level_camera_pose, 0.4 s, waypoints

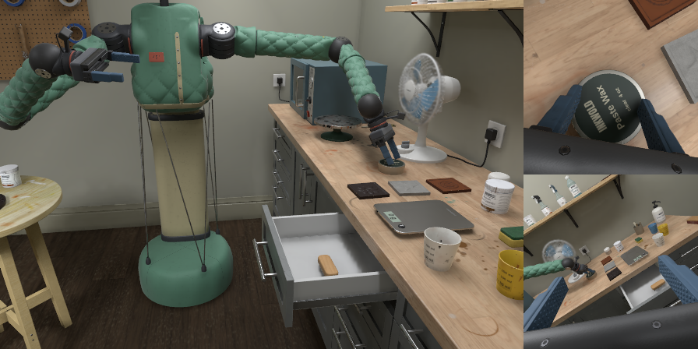R -346 119 1033, 99 7 -7, -9 28 -96, 110. L 479 475 1340, 43 86 -29, -56 0 -83, 69. Camera 1433, 0 37 93, 100 0 0
R414530508599507493491528404110 L620619585543586471444500417069

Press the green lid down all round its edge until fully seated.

R413529508599507493491528404110 L626617580542586472444500417032
